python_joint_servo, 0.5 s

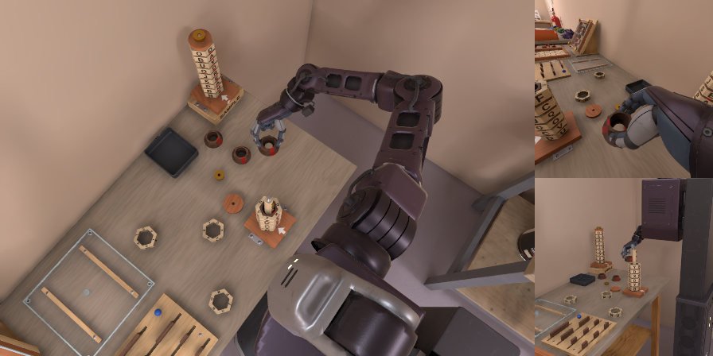R joints 21 73 -48 86 -48 52 134, 376 -298 153, -32 47 -82, 83 56 0, 35, tips 13 16 105, 20 63 105, 5 63 105, -8 34 49, -18 33 44. Torso joints 761. Base. Camera 126 27 1083, 20 -25 -95, -79 -61 0
arm.servo_j([0.365, 1.280, -0.844, 1.499, -0.838, 0.913, 2.346])
arm.gripper.move(0.035)
arm.move_thumb(0.013, 0.016, 0.105)
arm.move_index(0.020, 0.063, 0.105)
arm.move_middle(0.005, 0.063, 0.105)
arm.move_ring(-0.008, 0.034, 0.049)
arm.move_little(-0.018, 0.033, 0.044)
torso.move(0.761)
base.move(0.000, 0.000, 0.000)

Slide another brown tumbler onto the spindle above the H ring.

arm.servo_j([0.495, 1.406, -0.831, 1.909, -0.942, 1.010, 2.580])
arm.gripper.move(0.020)
arm.move_thumb(0.015, 0.035, 0.100)
arm.move_index(0.019, 0.054, 0.104)
arm.move_middle(0.005, 0.054, 0.102)
arm.move_ring(-0.009, 0.035, 0.048)
arm.move_little(-0.018, 0.034, 0.043)
